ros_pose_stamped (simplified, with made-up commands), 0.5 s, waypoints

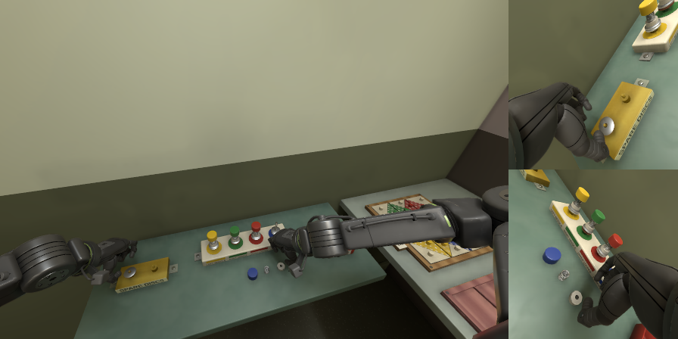R 429 -183 800, 0 0 -100, 92 38 0, 18, tips 14 18 91, 14 60 91, 5 36 62, -8 34 56, -18 33 50. L 504 217 817, 0 0 -100, -92 40 0, 23, tips 13 -14 90, 14 -64 92, 5 -37 62, -8 -34 55, -18 -33 50. Base. Camera 138 -24 1316, 80 -22 -56, -27 -96 0
right_pose: {position: {x: 0.4293, y: -0.1834, z: 0.7996}, orientation: {x: -0.555, y: -0.832, z: -0.001, w: 0.000}}
right_gripper: {position: 0.0183}
right_thumb: {thumb_x: 0.0141, thumb_y: 0.0175, thumb_z: 0.0906}
right_index: {index_x: 0.0139, index_y: 0.0605, index_z: 0.0912}
right_middle: {middle_x: 0.0050, middle_y: 0.0365, middle_z: 0.0624}
right_ring: {ring_x: -0.0084, ring_y: 0.0338, ring_z: 0.0557}
right_little: {little_x: -0.0180, little_y: 0.0333, little_z: 0.0498}
left_pose: {position: {x: 0.5039, y: 0.2170, z: 0.8173}, orientation: {x: 0.548, y: -0.836, z: 0.000, w: 0.001}}
left_gripper: {position: 0.0233}
left_thumb: {thumb_x: 0.0130, thumb_y: -0.0144, thumb_z: 0.0903}
left_index: {index_x: 0.0135, index_y: -0.0639, index_z: 0.0919}
left_middle: {middle_x: 0.0051, middle_y: -0.0366, middle_z: 0.0622}
left_ring: {ring_x: -0.0081, ring_y: -0.0341, ring_z: 0.0553}
left_little: {little_x: -0.0182, little_y: -0.0332, little_z: 0.0499}
base: {forward: 0.0000, left: 0.0000, turn_left: 0.000}

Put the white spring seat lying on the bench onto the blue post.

right_pose: {position: {x: 0.4237, y: -0.1822, z: 0.7837}, orientation: {x: -0.555, y: -0.832, z: 0.000, w: 0.002}}
right_gripper: {position: 0.0182}
right_thumb: {thumb_x: 0.0135, thumb_y: 0.0179, thumb_z: 0.0910}
right_index: {index_x: 0.0138, index_y: 0.0601, index_z: 0.0914}
right_middle: {middle_x: 0.0051, middle_y: 0.0365, middle_z: 0.0627}
right_ring: {ring_x: -0.0085, ring_y: 0.0336, ring_z: 0.0562}
right_little: {little_x: -0.0177, little_y: 0.0335, little_z: 0.0498}
left_pose: {position: {x: 0.5039, y: 0.2171, z: 0.8172}, orientation: {x: 0.549, y: -0.836, z: -0.001, w: 0.001}}
left_gripper: {position: 0.0238}
left_thumb: {thumb_x: 0.0129, thumb_y: -0.0138, thumb_z: 0.0908}
left_middle: {middle_x: 0.0051, middle_y: -0.0367, middle_z: 0.0617}
left_ring: {ring_x: -0.0081, ring_y: -0.0341, ring_z: 0.0554}
left_little: {little_x: -0.0181, little_y: -0.0332, little_z: 0.0499}
